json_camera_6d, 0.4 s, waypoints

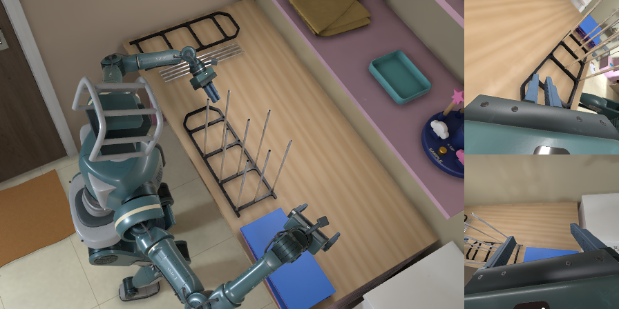R 249 191 1392, 53 -20 82, 71 64 -30, 110. L -67 -228 1999, 51 83 24, -52 52 -68, 13. Base. Camera 1728, 8 -49 -87
{"right": {"position": [0.249, 0.191, 1.392], "rotation": [0.468, -0.739, -0.485, 0.705, 0.643, -0.298], "gripper": 0.110}, "left": {"position": [-0.067, -0.228, 1.999], "rotation": [0.684, -0.218, -0.696, -0.524, 0.517, -0.677], "gripper": 0.013}, "base": [0.000, 0.000, 0.000]}

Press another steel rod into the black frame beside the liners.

{"right": {"position": [0.249, 0.191, 1.392], "rotation": [0.468, -0.739, -0.485, 0.705, 0.643, -0.299], "gripper": 0.110}, "left": {"position": [-0.108, -0.288, 2.041], "rotation": [0.937, -0.190, -0.294, -0.105, 0.649, -0.753], "gripper": 0.013}, "base": [0.000, 0.000, 0.000]}
